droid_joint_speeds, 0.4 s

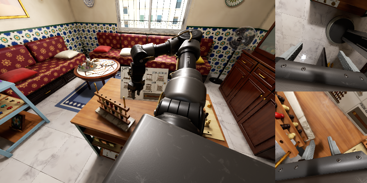R joints -11 105 5 127 -73 5 -35, 342 -516 984, 8 -1 -100, -25 -97 -1, 40. L joints 140 8 -122 129 -42 25 130, 376 87 1078, 0 0 -100, -97 -22 0, 110. Torso joints 737. Base. Head -62 40. Camera 90 -75 1443, 36 -68 -64, -88 -47 0

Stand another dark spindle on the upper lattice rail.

[1.10, 0.27, -1.54, 0.16, 0.49, -0.14, -0.11, 0.64, 0.01, 0.00, 0.01, 0.01, 0.00, 0.00, 0.01, 0.00, -0.001, 0.000, 0.000, 0.000, 0.00, 0.00]
